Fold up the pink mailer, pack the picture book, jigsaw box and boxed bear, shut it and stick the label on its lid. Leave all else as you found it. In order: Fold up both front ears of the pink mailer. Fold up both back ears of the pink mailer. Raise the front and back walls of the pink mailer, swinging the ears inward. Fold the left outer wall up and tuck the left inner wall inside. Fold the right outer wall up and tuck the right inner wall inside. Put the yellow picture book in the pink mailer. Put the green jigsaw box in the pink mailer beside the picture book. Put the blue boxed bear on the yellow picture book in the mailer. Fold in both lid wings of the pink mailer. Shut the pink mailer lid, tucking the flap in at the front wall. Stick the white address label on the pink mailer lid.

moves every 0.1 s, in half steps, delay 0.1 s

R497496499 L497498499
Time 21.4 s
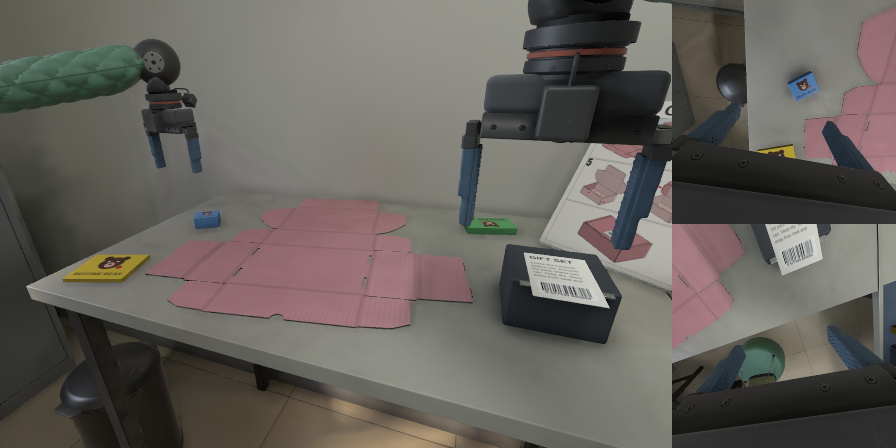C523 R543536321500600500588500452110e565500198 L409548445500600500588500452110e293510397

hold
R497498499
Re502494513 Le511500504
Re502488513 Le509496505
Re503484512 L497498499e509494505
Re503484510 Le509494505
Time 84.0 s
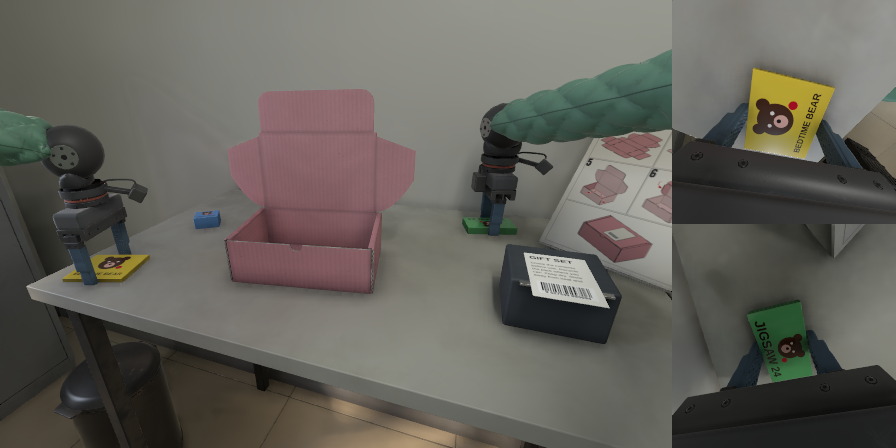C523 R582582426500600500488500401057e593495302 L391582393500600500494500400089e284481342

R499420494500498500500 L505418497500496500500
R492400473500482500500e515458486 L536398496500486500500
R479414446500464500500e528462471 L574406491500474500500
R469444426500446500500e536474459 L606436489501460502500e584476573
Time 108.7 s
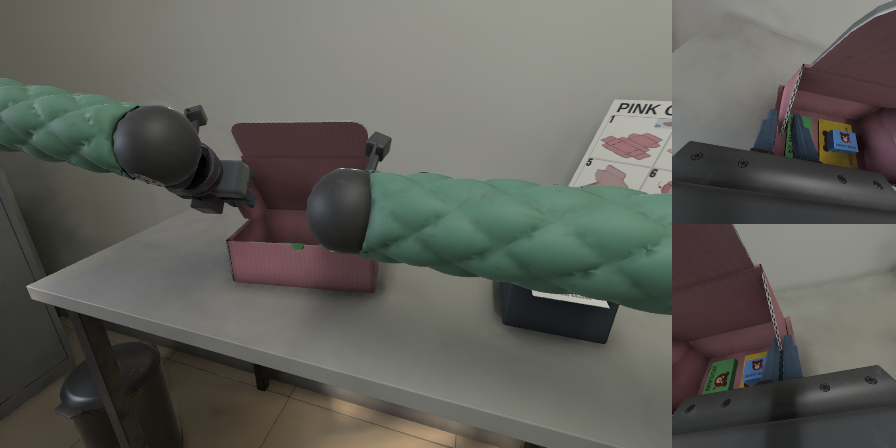C523 R512553382519536591598501479002e609526267 L458550393517558579598500479020e327495369

L487466460e497488499
L475442448496510506540e474462492
L454428469485534520500e421428469
Re495504507 L442424499477556535500e392402450
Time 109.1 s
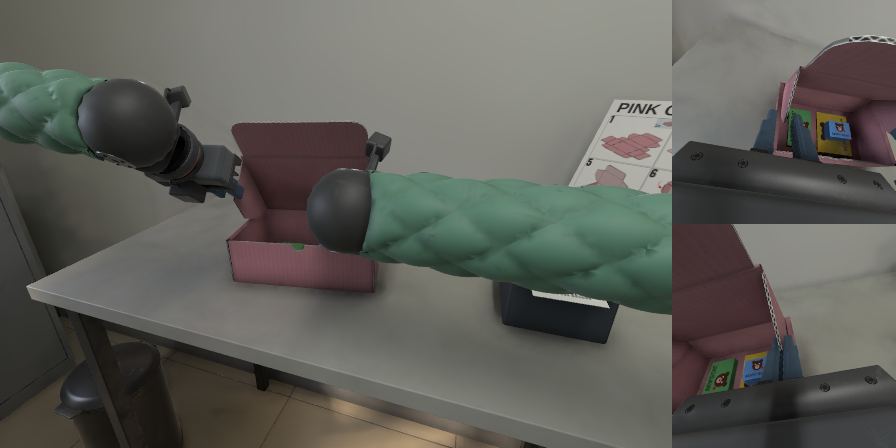C523 R512553382519536591598501479002e609526267 L455543385520561577596503473030e324491368

L449422522472564540500e409398448
L470422534474564539500e444410462
L494422547473562537500e483420484
L513424556473562537500e525428506
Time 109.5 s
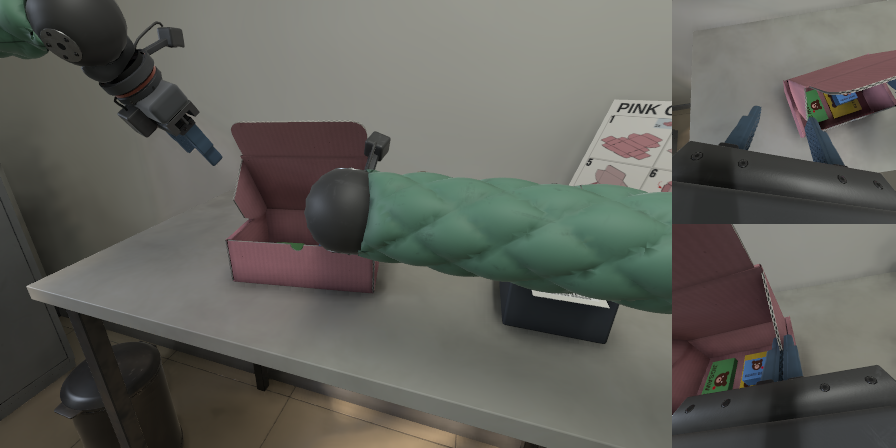C523 R512553382519536591598500479002e609526267 L446527390529580553571519432060e306471359

L527424556474564539500e553436523
L535430550474566539500e579444535
L553448532473568542500
L576474510473570542500
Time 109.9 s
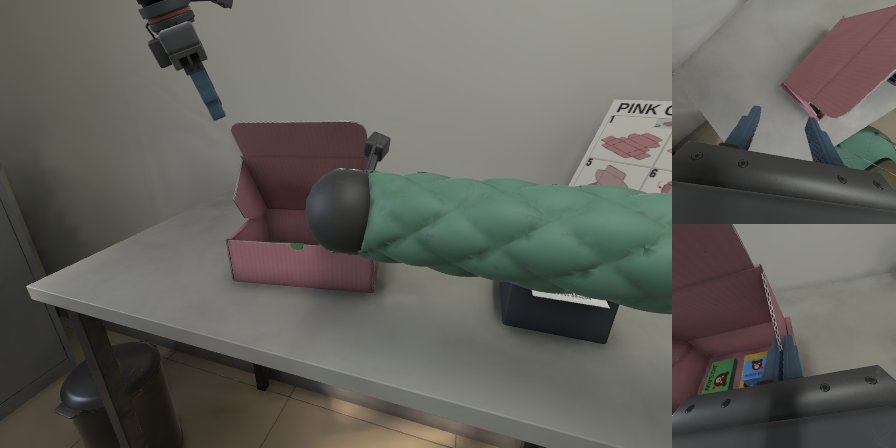C523 R512553382519536591598500479002e609526267 L451512403522595523526517405060e313456361

L594502488476562538500
L604520477480552532500e660496552
L599534470488534521500e641504539
L583540469
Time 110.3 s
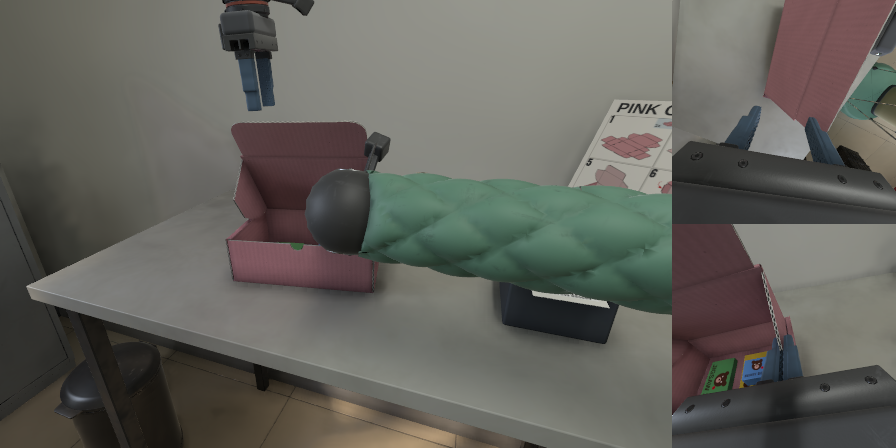C523 R512553382519536591598500479002e609526267 L472514401502600501482501402060e343451372

L548536470
R496496497500500500500 L511524472
L492514475
L491512477
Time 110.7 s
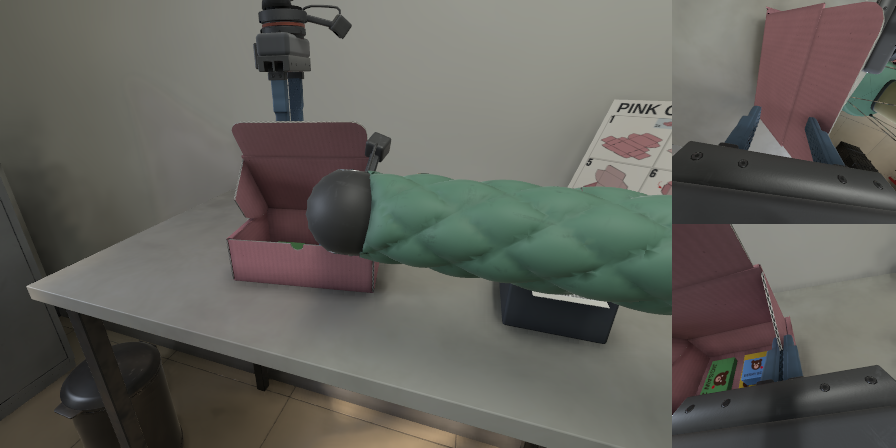C523 R512553382519536591598500479002e608526267 L480521395500600500479500402060e356453375

L493518477
L492530475
L492540473e504520505
L492550473
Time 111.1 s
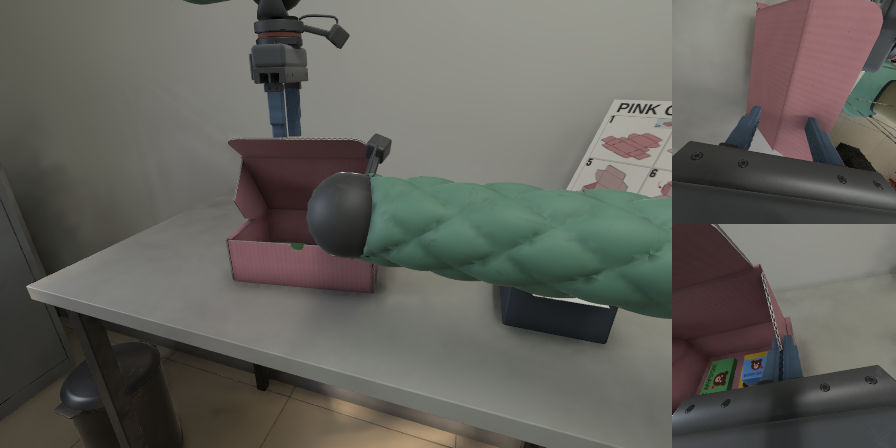C523 R512554382519535592598500480002e609527266 L480526390500600501479500402060e355455376

L492552479
L495550489
L497546504
L501544515
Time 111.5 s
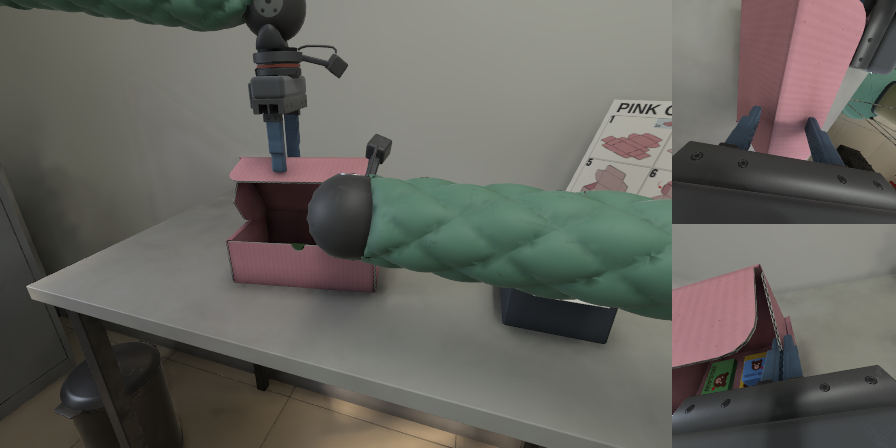C523 R512553382519535592598500480002e609527266 L479535387500600500479500402060e354459376

L501536521
L501528521500502500497e516522506
L500518518e515512504
R496496497502500499514 L500510513
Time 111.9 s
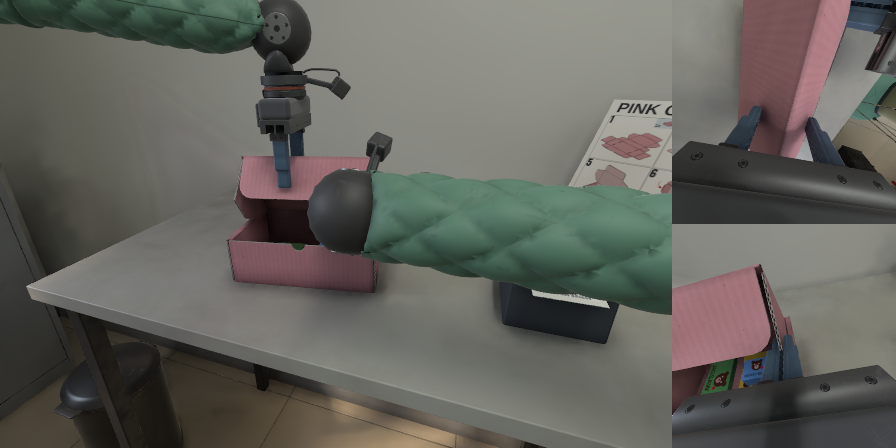C523 R512553382519536591598500480002e609526266 L480542392500600500479499402058e356463377

L497504504502500499497
R496496497500500500500 L496500497
L495498494
R496496497500500500514
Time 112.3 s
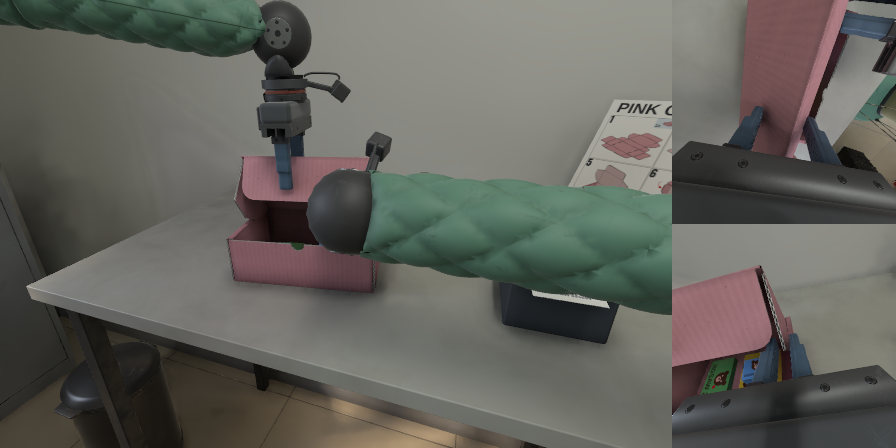C523 R512553382519536591598500479016e609526267 L480543392500600500479500402055e356463377

R495488476
R495476443501500497500e511492481
R522474425496496478500e528470462
R558476426490490452500e543442446
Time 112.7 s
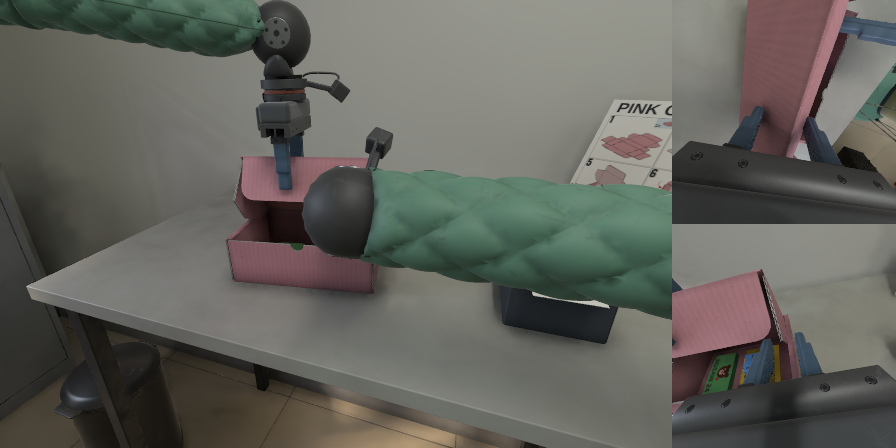C523 R512551374519536591598498480030e610525264 L480543392500600501479500402055e356463377

R582484425489488435500e550432429 L499498498
R583492423488488433500e546440420
R584500416486488429500e542446411 L497502495504500500500
R578506412486486429500e537452405 L495508489512500497500
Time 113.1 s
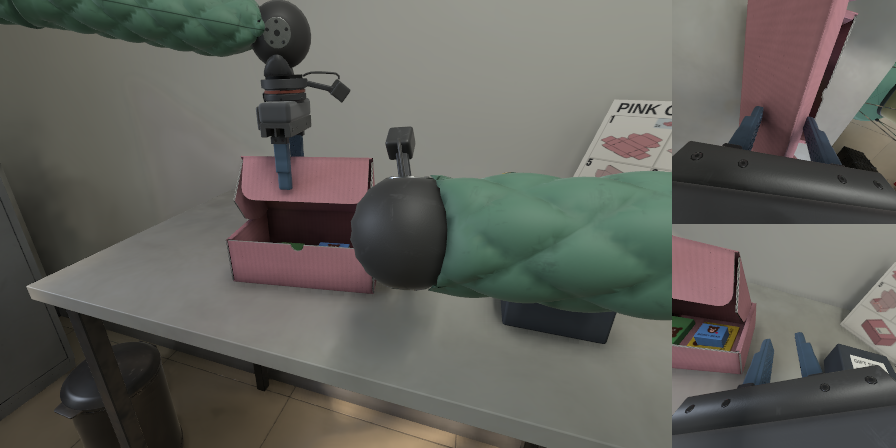C523 R529548358527533590588453491030e620513249 L480543392500600501479501402055e356463377

R571512408487486431500e529462399 L494518483523500493500
R571512408487488431500e526462397 L492526479532500493500
R571512408487488431500 L492532479537500493500
R572512410487488431500 L492534479539500493500
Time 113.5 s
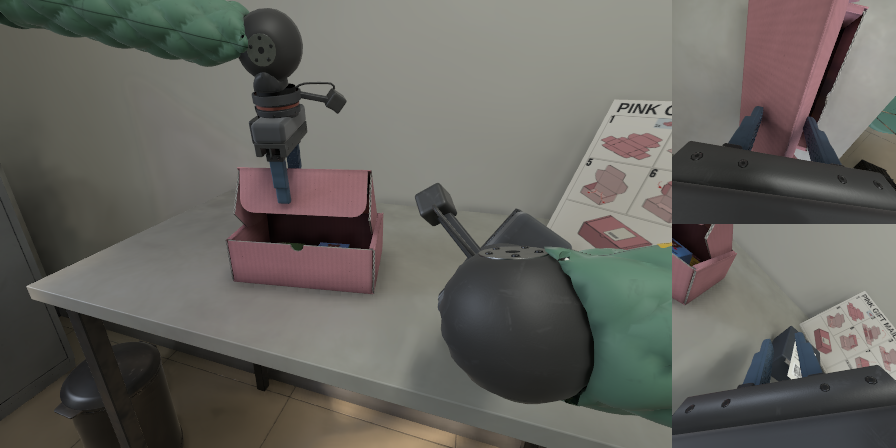C523 R545551338534526590553415504030e627503226 L479547389504598520479520404055e354462377

R568520421487488435500 L494534483538500491500
R565530438488488442500 L493534486534500493500
R551540478492492460500 L495528489528500493500
R534550519 L497522493521500497505e516514506
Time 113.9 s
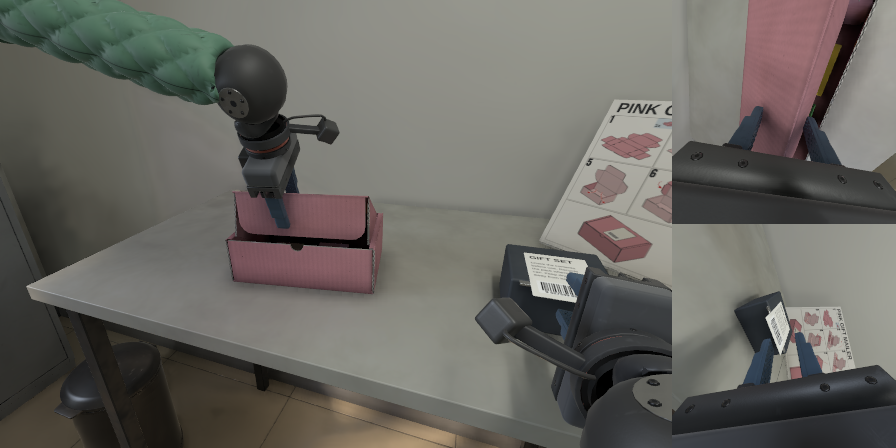C523 R560557323536519591510402516030e629496202 L478554385509589545481546413055e354464377

R516538532 L494516492504500500500e512508503
R504516518 L494510487482500504509e507504501
L494506483463500507500e500504500
L493504481452500510503e501514502
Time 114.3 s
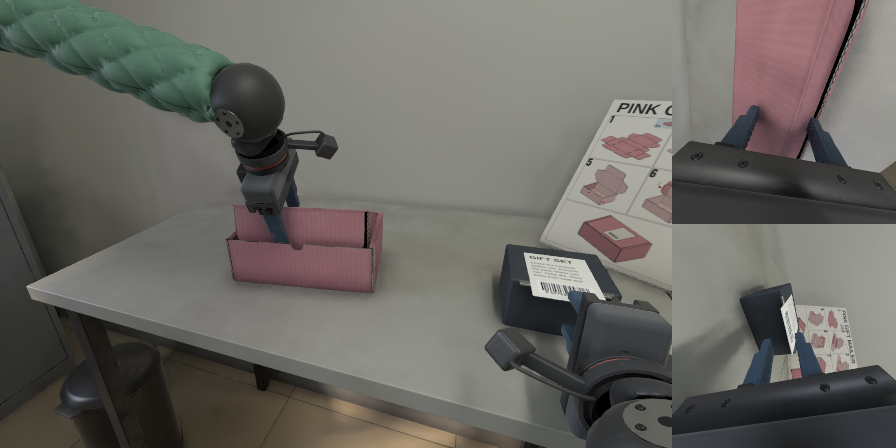C523 R563564328536518592507402517030e629499204 L478557383509590543481544412065e355465377

L494510483448500512500e506524504
L495514485452500510500e509528505
L497518488461500507500
L497516493471500505500
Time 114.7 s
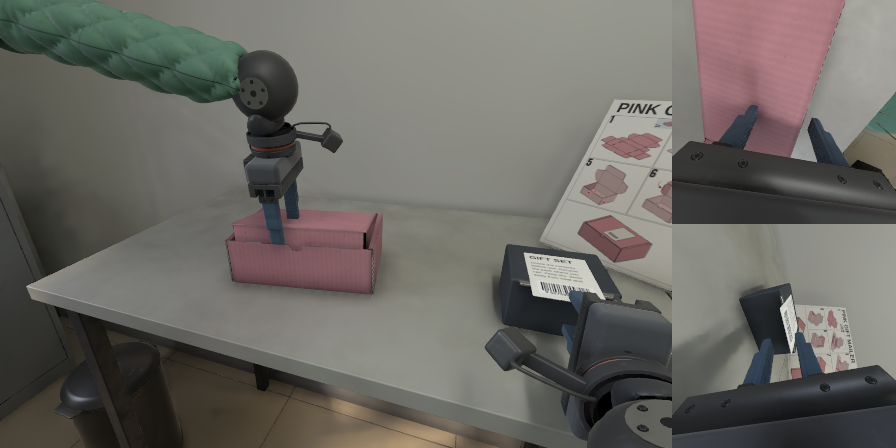C523 R563563328536518591507402517030e629498204 L477559380502599510479511403068e355467377

L497516495484500503500
L496516497
L497514499
L497510499
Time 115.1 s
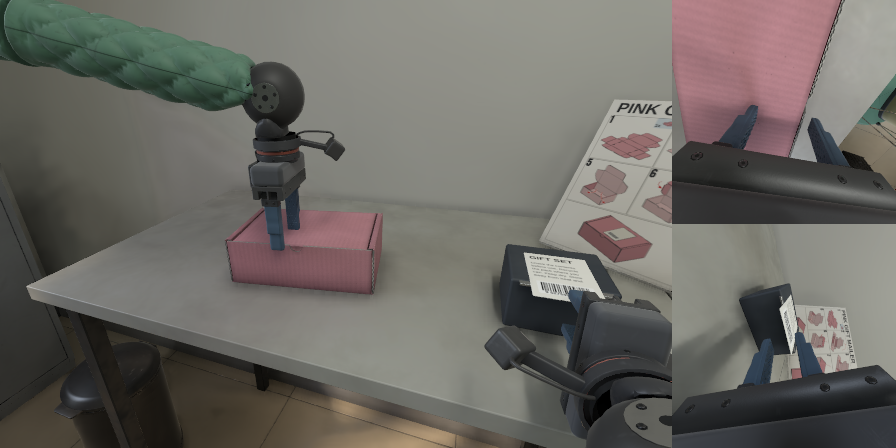C523 R563563328536518592507402517030e629498204 L477563380500600501479501402068e356472378

hold
L497508499
hold
hold
R503500516501500497500 L499478507498500501460
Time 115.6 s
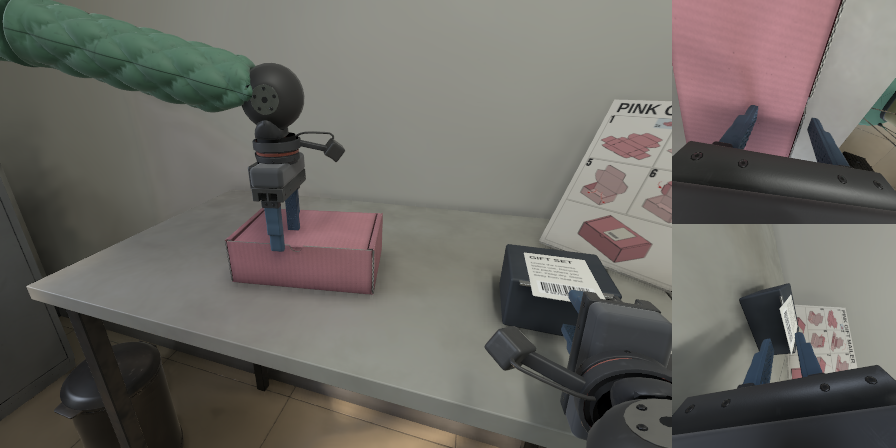C523 R563563328536518591507402517030e629498204 L477563380500600502479502402068e356472378

R509502533 L501446521e506476499
R513500540e501502535 L508426554e512468501
R513496536 L510428577e521476501
R506494522 L510436577e523484502
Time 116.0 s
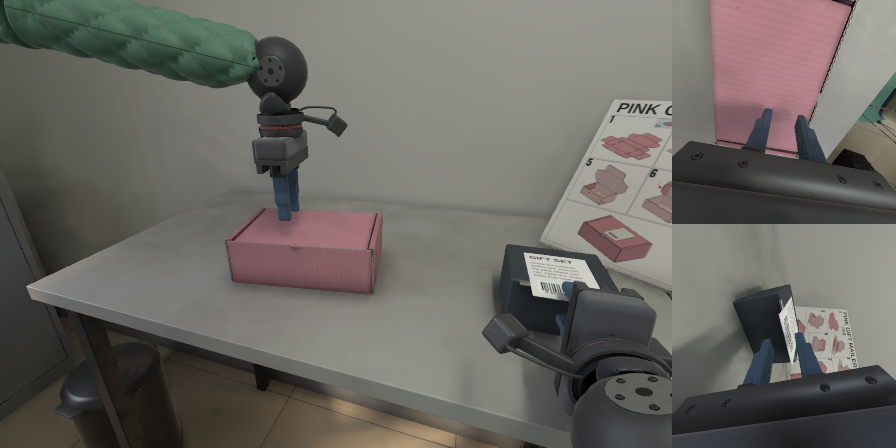C523 R565564335536517592506401516030e629499208 L479552388500600501479501402028e356467378

R500496504500500500470 L507452561e519492502
L505470533e521498503
L501486511500500500500
L497498499
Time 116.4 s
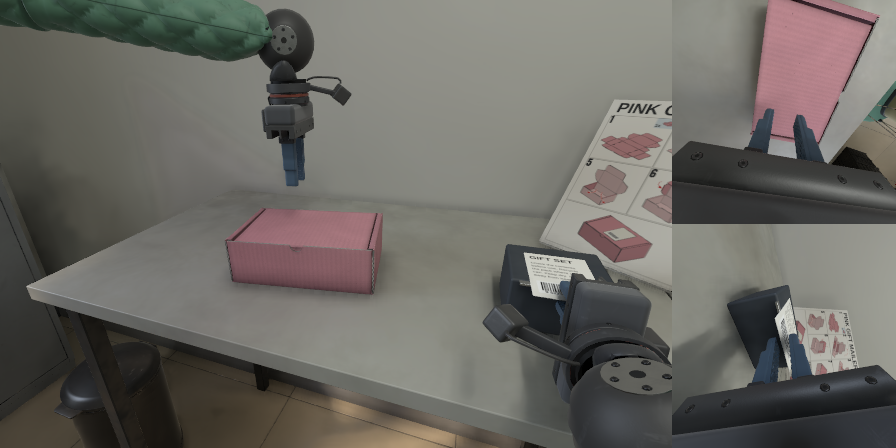C523 R566564336536517592506402516005e629498209 L481544399500600500479500402028e358463378

hold
hold
hold
hold
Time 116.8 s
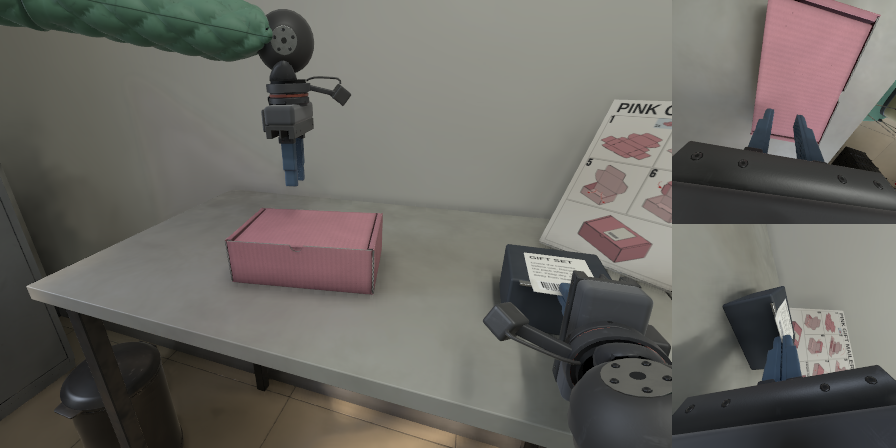C523 R566562336536515592505401514000e629498209 L480544399500600500479500402028e358464378

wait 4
L496498500
R497508499
hold
hold
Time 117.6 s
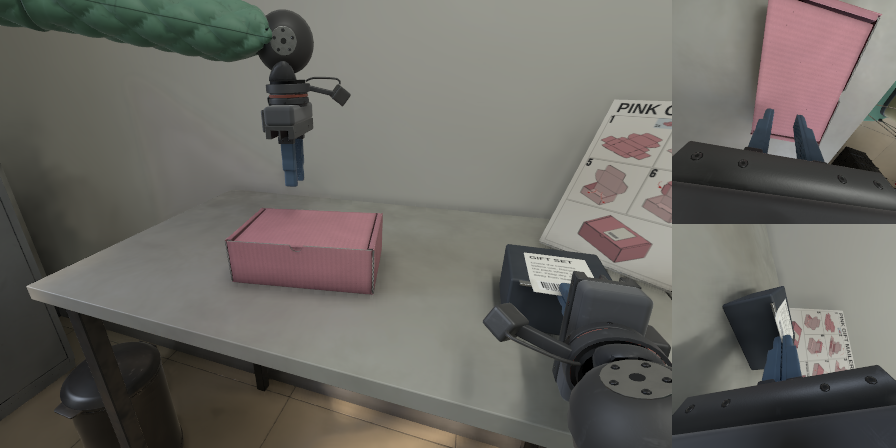C523 R566562336536515592505401514000e629499209 L480545399500600500479500402028e358464378

R496472491
R489438487
R465424501496498502500
R439436525500494500500
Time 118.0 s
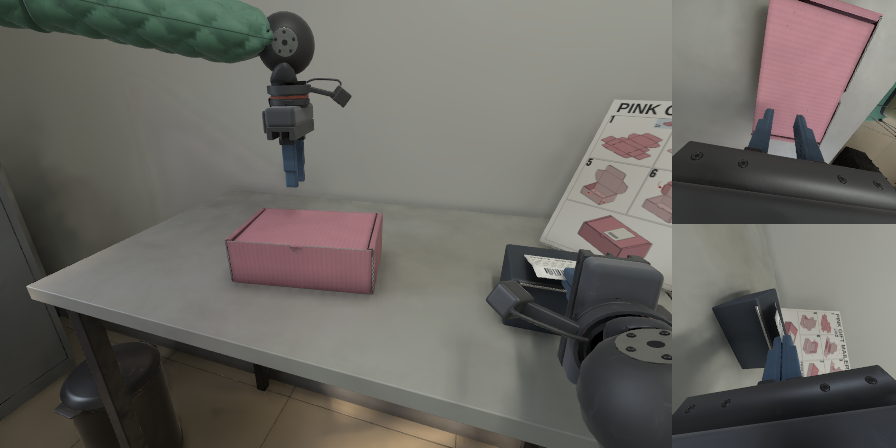C523 R565555336536517592506401516000e629496206 L480545399500600500479500402028e358464378

R417458549502492499500e495516600
R410482563500494500500 L498500501
R405492570500492500500
R408494566500492500500e473532628
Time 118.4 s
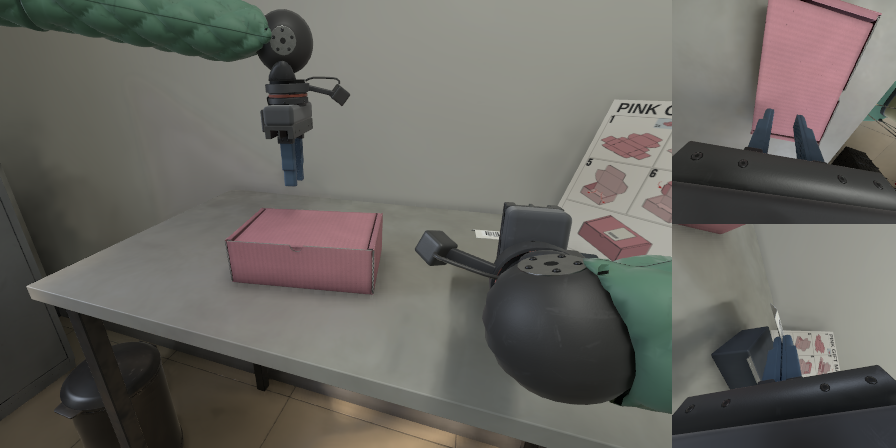C523 R548548347532517593505401516000e628499223 L480545399500600500479500402028e358464378

R406494563502492499500e469530626
R406490563502492499500e462526625
R407492565502492499500e458524620
R405492565500492500500e453522615
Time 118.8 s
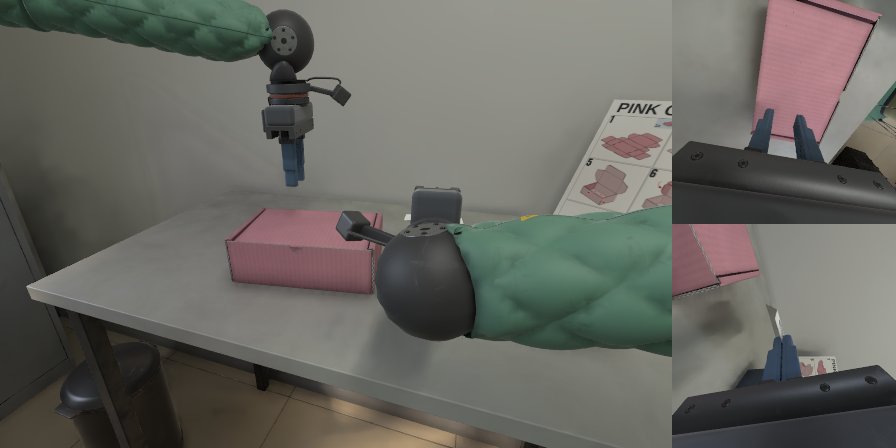C523 R529547361526516595504401515000e622505248 L480544399500600500479500402028e358464378

R402494565500492500500e447524612
R401496561502492499500e442522610
R400500550e436526606
R395502539500498500500e429530603
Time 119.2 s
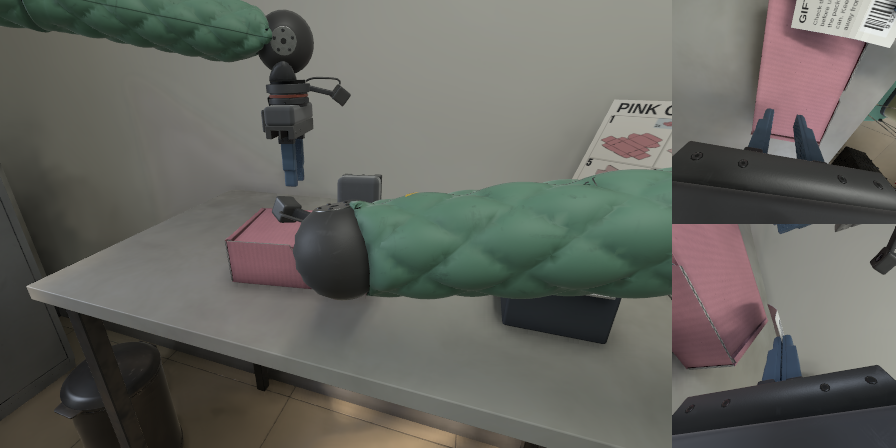C523 R508547375521515597503401515000e611509272 L480545399500600500479500402028e358463378

R403504529e431532588
R417506522e439528571
R450504511
R481498502
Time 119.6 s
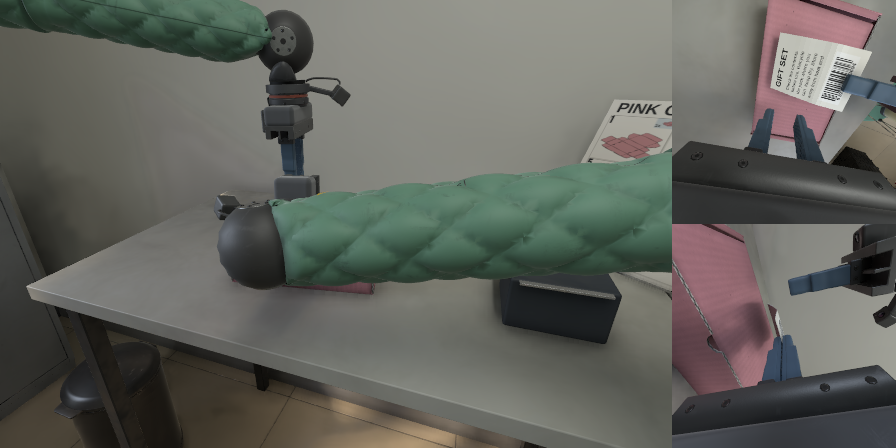C523 R490548381521516597503401515000e597516291 L480545399500600500479500402028e358463378

hold
hold
hold
hold
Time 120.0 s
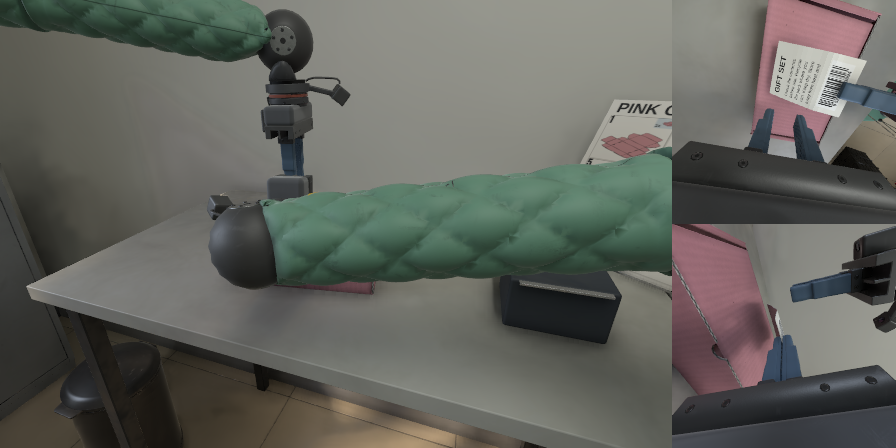C523 R489548381521515597503401515000e596516293 L480544399500600500479500402028e358463378

R501510497
R503522496500498500500
R502532495492498502500
R499534494484500503500 L505500496
